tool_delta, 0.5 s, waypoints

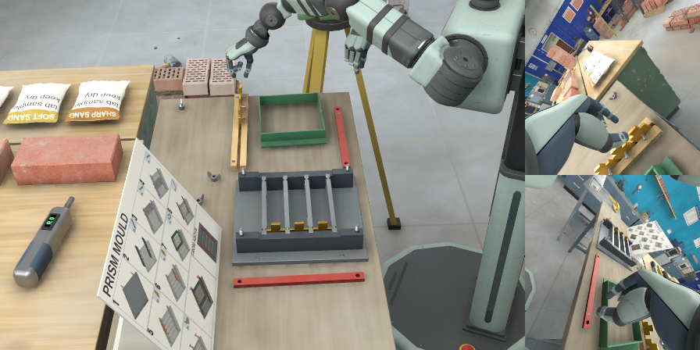R 210 916 1579, 0 100 0, -50 0 -87, 8, tips 13 24 105, 13 54 105, 5 36 62, -8 34 55. L -109 963 1650, -1 100 0, 100 1 -1, 10, tips 13 -23 105, 13 -56 105, 5 -37 62, -9 -34 56. Base. Camera 1065, -3 63 78, 100 5 0

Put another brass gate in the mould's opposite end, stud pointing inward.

R500500500500500500499t500500500i500500500m500500500r500500500 L499498546500500501501t500500500i500500500m500500500r501500500 B500500500
